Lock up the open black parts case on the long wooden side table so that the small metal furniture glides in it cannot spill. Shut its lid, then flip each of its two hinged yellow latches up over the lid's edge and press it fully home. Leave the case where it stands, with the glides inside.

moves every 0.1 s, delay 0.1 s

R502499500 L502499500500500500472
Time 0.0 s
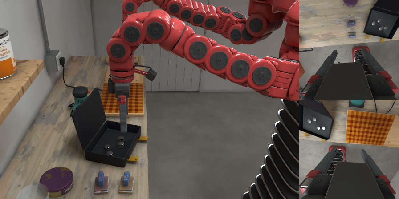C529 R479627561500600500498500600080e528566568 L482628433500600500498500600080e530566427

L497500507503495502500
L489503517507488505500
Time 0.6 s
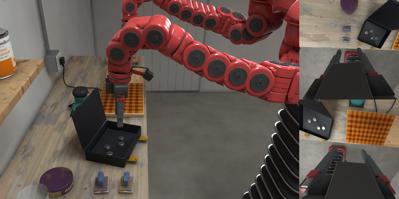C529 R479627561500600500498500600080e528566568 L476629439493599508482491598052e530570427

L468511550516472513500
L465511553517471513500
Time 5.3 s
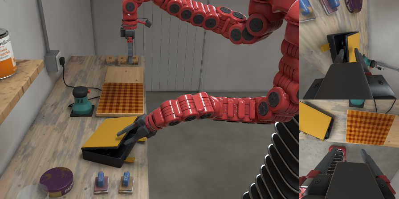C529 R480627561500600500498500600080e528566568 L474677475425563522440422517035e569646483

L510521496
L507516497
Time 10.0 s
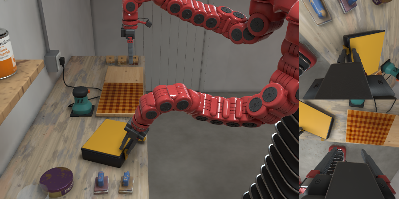C529 R480627561500600500498500600080e527566568 L476688473461591514414458530022e549639474

L500507500
hold
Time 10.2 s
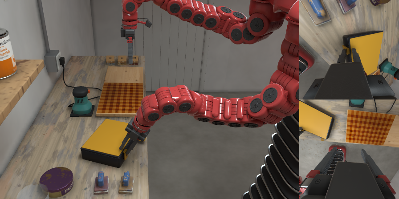C529 R480627561500600500498500600080e527565568 L476688473457589515416454529021e551640475

hold
L506496500499500497510
L512487502499500497540
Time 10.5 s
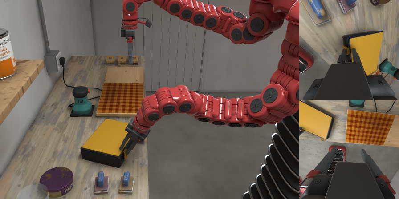C529 R480627561500600500498500600080e527565568 L476688473457589515416454529021e551640475

L518484513500500500540
L521484526502500506540
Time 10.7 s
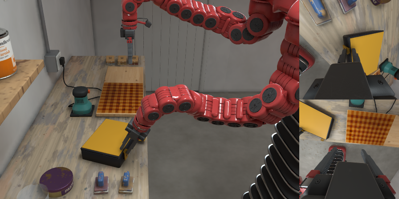C529 R479627561500600500498500600080e527565568 L476688473458589515415455529019e551639475

L526490540503500510538
L529497550504500512500
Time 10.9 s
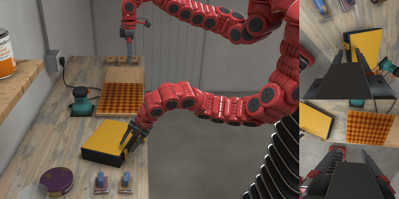C529 R479628561500600500498500600080e527566568 L479685475458589515416455529042e554639479

L530505555504500513500
L531511555505500513500
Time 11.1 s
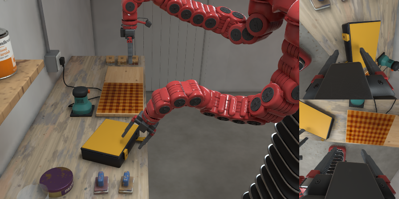C529 R480627561500600500498500600080e528566568 L484684483451585517419448528072e562641486

L528515549505500514500
L525515540505499513500
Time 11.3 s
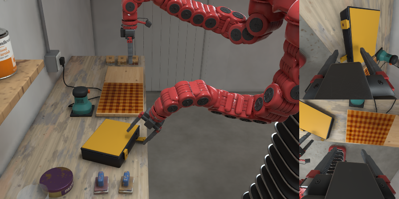C529 R479627561500600500498500600080e527566568 L488685493445581520423442527072e571643493

L518511527
hold
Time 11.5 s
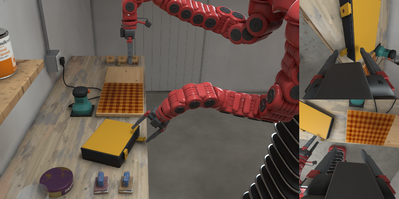C529 R479627561500600500498500600080e527566568 L492688500439577522428436525072e580646497

hold
L502501502500500501500
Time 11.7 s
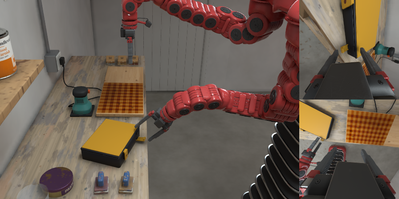C529 R480627561500600500498500600080e527565568 L494689503437574522430433524072e585647499

hold
hold
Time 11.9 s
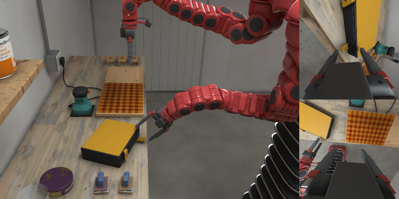C529 R479627561500600500498500600080e527565568 L494690504436574522430433524072e586647499

L496504502500500501500
L490508504
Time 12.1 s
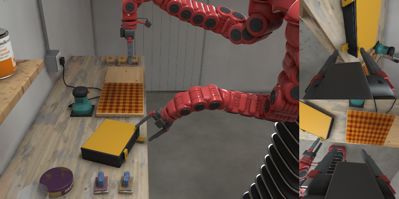C529 R479627561500600500498500600080e527566568 L494690504436574522430432524072e586647499

L489511504500499501500
L492511502500499501497
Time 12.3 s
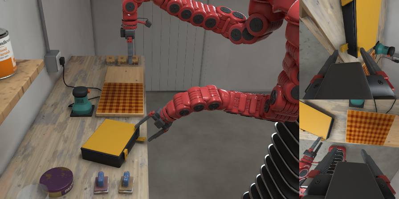C529 R479627561500600500498500600080e527566568 L493690504436573522431432524072e585648499

L496510501
L498507500500500500491
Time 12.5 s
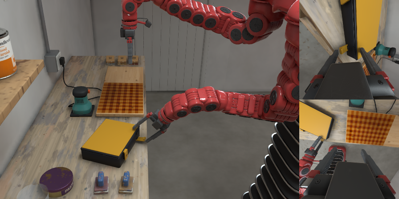C529 R479627561500600500498500600080e527566568 L491693505436573522431432524072e584649499

L499505500499500496500
L500505500497501491490
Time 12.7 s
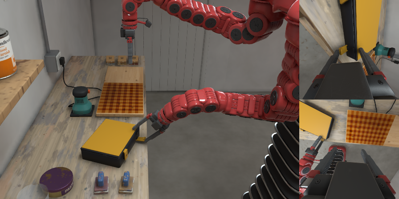C529 R480627561500600500498500600080e527566568 L490693505434572522432431523066e584649498

L500503500495501486500
L500502500494500482490
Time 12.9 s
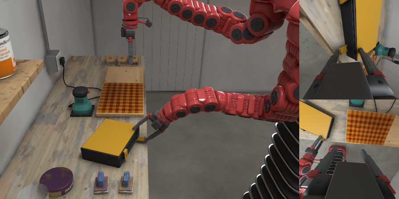C529 R480627561500600500498500600080e527565568 L490692505436573522430432524062e583648498

L499501500493500479490
L499502500492500478490
